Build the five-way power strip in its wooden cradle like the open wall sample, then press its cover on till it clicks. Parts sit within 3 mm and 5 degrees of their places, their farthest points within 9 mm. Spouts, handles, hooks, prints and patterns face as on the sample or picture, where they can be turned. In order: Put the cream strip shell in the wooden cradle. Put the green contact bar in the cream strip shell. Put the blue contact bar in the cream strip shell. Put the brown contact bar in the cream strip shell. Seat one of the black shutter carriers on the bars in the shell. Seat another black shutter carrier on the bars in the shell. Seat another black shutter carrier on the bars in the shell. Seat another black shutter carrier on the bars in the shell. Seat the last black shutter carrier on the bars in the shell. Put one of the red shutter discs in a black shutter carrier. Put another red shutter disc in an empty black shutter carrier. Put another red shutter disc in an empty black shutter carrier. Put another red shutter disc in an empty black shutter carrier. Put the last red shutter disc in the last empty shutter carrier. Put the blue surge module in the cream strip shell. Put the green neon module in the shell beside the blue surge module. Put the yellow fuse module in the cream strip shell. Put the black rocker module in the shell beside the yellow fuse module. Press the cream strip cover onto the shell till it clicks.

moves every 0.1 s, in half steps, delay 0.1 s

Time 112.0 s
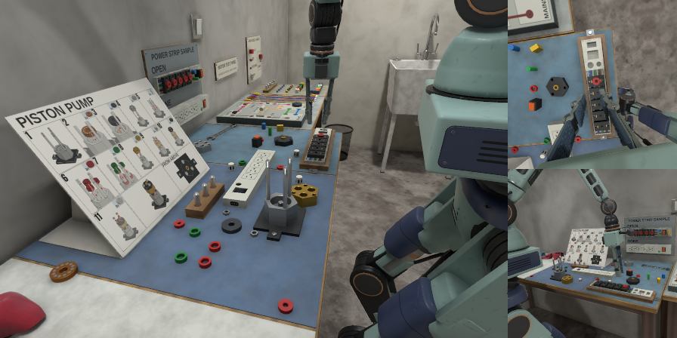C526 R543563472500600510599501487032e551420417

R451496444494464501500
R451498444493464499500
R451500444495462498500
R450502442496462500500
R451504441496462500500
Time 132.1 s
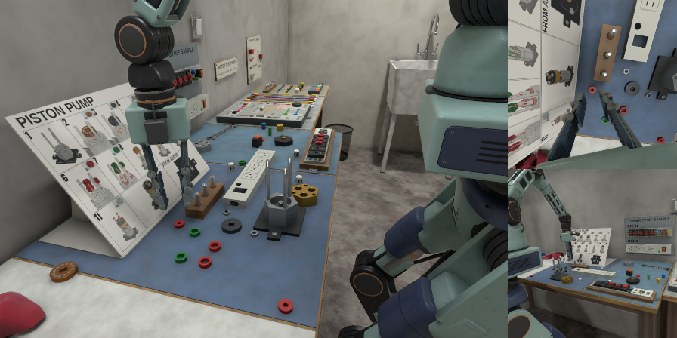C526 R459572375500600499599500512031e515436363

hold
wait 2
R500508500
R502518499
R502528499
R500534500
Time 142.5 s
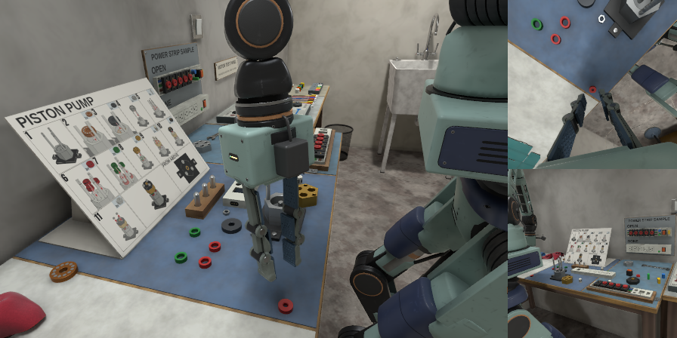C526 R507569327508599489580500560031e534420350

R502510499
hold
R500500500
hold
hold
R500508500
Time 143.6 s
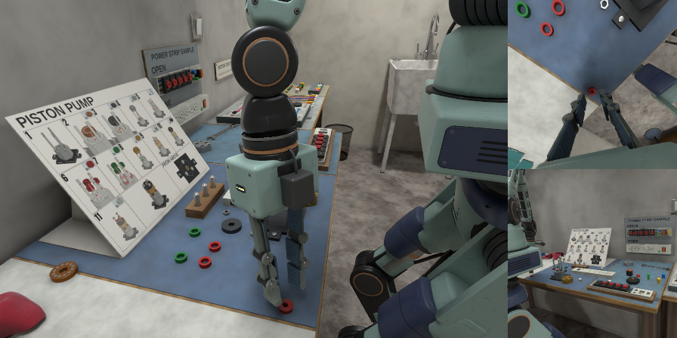C526 R508577325508599489580500560031e528426349

R501524497
R501516497
hold
hold
R501500502500500500481
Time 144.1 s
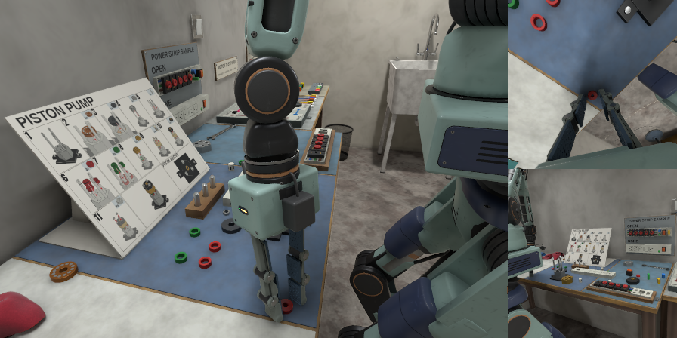C526 R508583324508599488580500560031e524430348

hold
hold
hold
hold
hold
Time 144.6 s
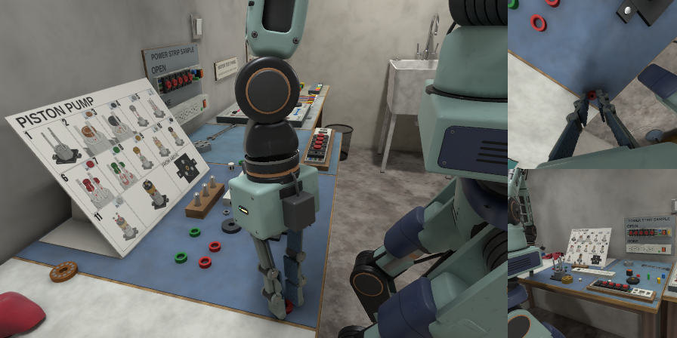C526 R508583324508599488580500560020e524430348

R500488500
R497474504500500500504
R493452512500502500500
R485434523500504500500
R473430544500508500500
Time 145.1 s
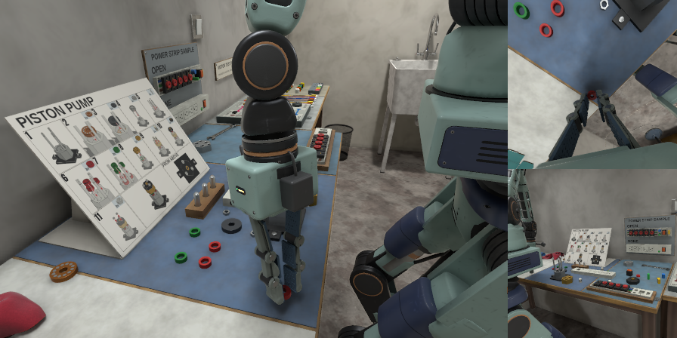C526 R507575326508599488581501559020e528426349

R463438565499512498500
R453454581499514498500
R450470589502516499500
R450482593502520499500
R453490596500520500500
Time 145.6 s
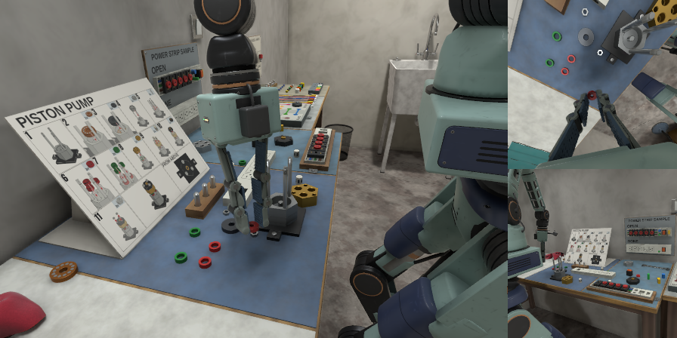C526 R496562346507599487587500548020e535417361

R462492601501520502500
R475492603501522502500
R492492602501524502500
R509494605502524499500
R530496599502524499500
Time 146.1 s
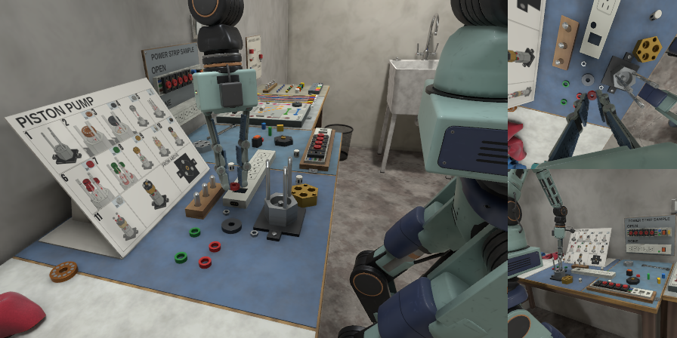C526 R489559374503599486596501529020e533417374

R549496592502524499500
R565498584500520500500
R575500577500520500500
R579502575502520499500
R577502576502518499500
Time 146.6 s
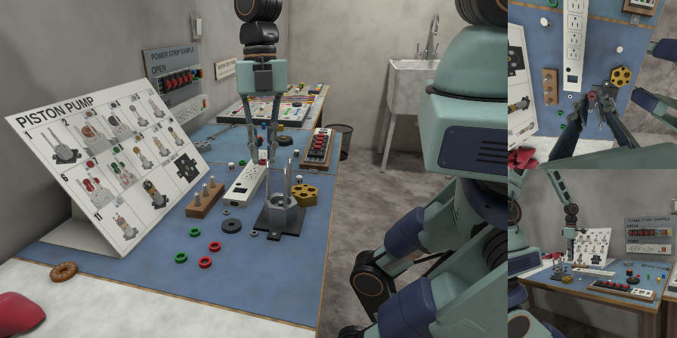C526 R504559398500599485600501508020e540414386

R575504577501518497500
R570506579500520500500
R566506581500520500500
R565508584501518497500
R561512588501518497500
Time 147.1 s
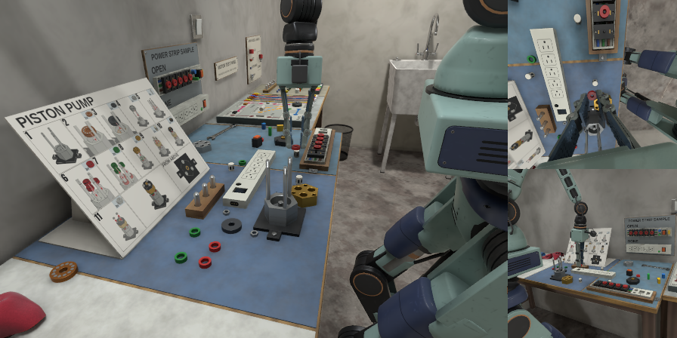C526 R524560420497599485599501490020e549412399

R555514591502518499500
R552518588502518499500
R547524577502516499500
R535534559502512499500
R523540538502508499500
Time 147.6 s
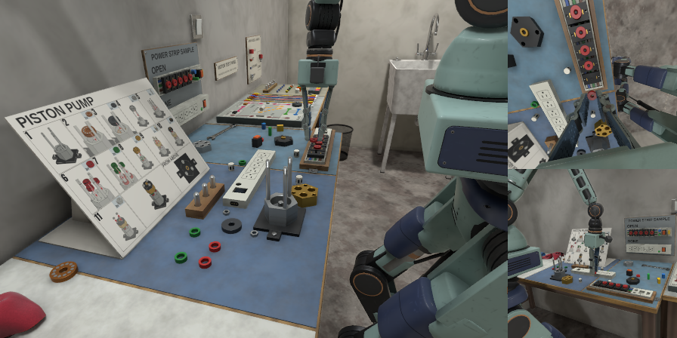C526 R538565443496599486597501474020e552417413

R509534518
R502522504
R500510500
hold
hold
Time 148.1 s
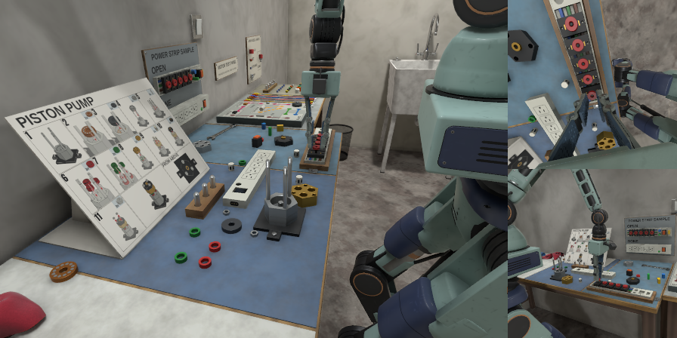C526 R540572446496599487596500472020e551423421

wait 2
R498502501
R500506500
R500508500
R500508500
R500508500
R500510500
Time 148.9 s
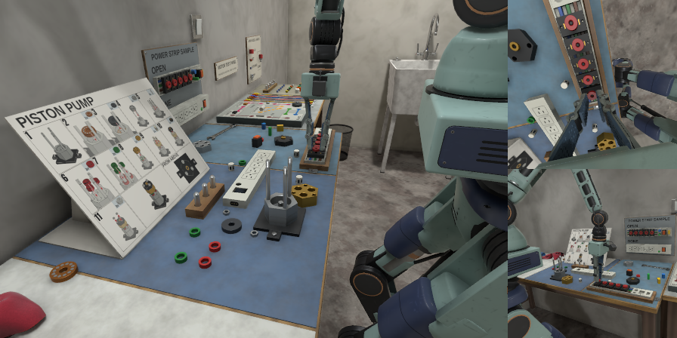C526 R539573446496599487596500472020e551424422

R500508500
R500506500
hold
hold
R500502500500500500510
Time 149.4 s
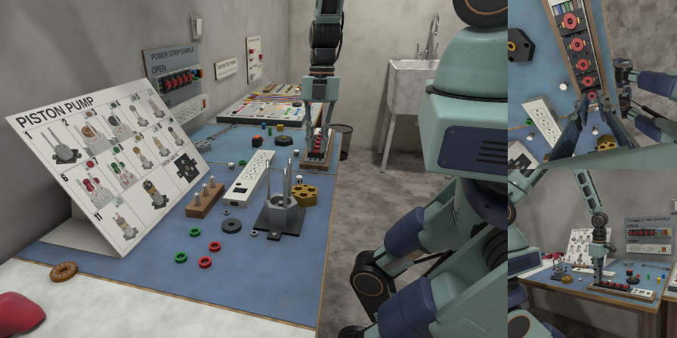C526 R539575446495599487596501472020e550425423

R500502500500500500506
hold
hold
hold
hold
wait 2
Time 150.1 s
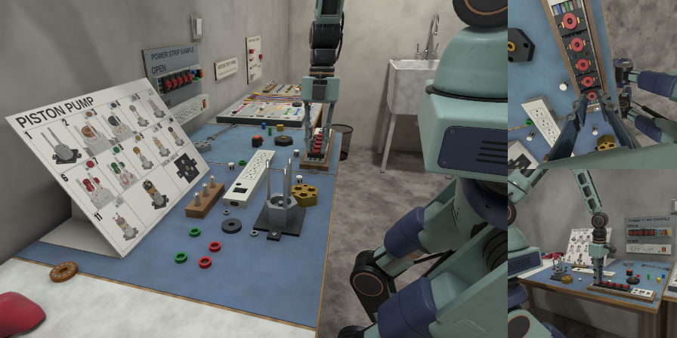C526 R539575446496599487596501472026e551425424

R500488500
R498474501
R495454509
R492442524502498499500
R476446552504492500500
